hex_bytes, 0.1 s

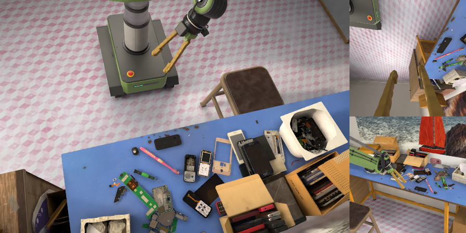R 56 755 537, -48 84 -24, 57 9 -82, 60. Camera 983, 12 91 39, 99 -13 0

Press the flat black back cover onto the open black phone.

7D98E68998348F5840600
